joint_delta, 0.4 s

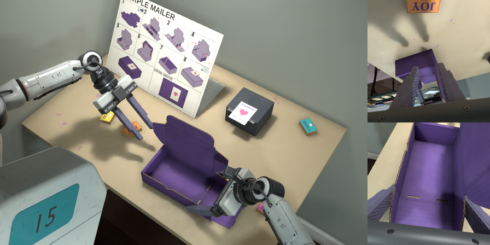R joints 105 42 -115 93 -39 46 -64, 502 -55 19, 1 71 -71, 100 -1 1, 120. L joints 113 44 -121 68 -25 75 -91, 550 183 97, -4 -70 -71, 98 -16 10, 40. Torso joints 198. Base. Camera -15 -336 1087, 52 34 -78, 54 -84 -1

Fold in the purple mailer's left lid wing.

R498499501499500501498495 L429421530350561523546500
